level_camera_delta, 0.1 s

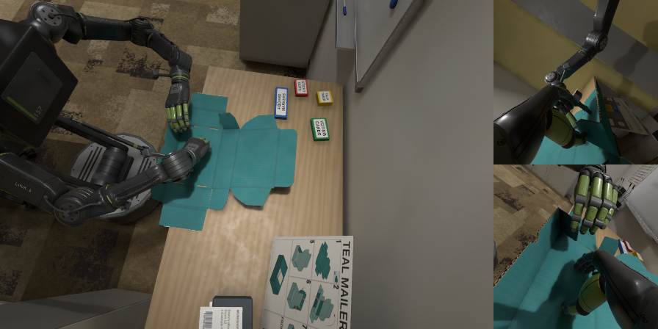R -147 872 375, 2 100 1, 28 -1 96, 70, tips 15 3 124, 21 88 125, 4 88 125, -12 90 122, -27 88 109. L -193 811 471, 23 74 -64, 21 60 77, 55, tips 14 -12 124, 21 -82 126, 4 -82 125, -13 -82 121, -27 -85 109. Base. Camera 1689, 4 93 37, 100 -4 0

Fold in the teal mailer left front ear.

R498518497499500501499t500503501i500501500m500501501r500500500l499503499 L507497543495503492499t500500500i500500500m500500500l500501500 B500500500
